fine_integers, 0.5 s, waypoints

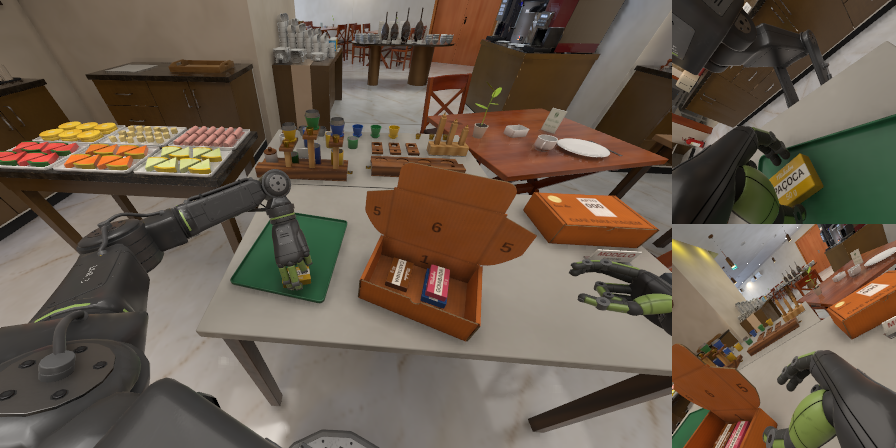R 529 -269 953, 2 95 -31, 100 -2 1, 52, tips 15 13 124, 24 81 125, 6 80 125, -10 40 66, -21 39 59. L 396 289 832, 9 -14 -99, 81 59 -1, 57, tips 15 -11 125, 24 -83 125, 6 -83 125, -10 -40 66, -21 -39 59. Base. Head 25 42. Camera 98 35 1339, 67 31 -67, 42 -91 0
52925,-26943,95280,-14464,-14343,-10625,5237,1482,1304,12420,2408,8061,12534,618,8021,12477,-996,3992,6600,-2150,3868,5935,39578,28897,83190,13489,26711,-1197,5683,1507,-1111,12452,2387,-8303,12507,649,-8284,12541,-978,-4028,6626,-2118,-3891,5938,0,0,0,4347,7337

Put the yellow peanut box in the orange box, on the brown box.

52921,-26949,95289,-14462,-14347,-10626,5173,1490,1371,12415,2404,8066,12531,614,8026,12473,-1001,3991,6579,-2122,3859,5928,39576,28834,82399,13493,26696,-1205,4771,1504,-1588,12451,2384,-7732,12558,650,-7791,12540,-988,-4098,6592,-2096,-3949,5869,-8,-17,0,4321,7342
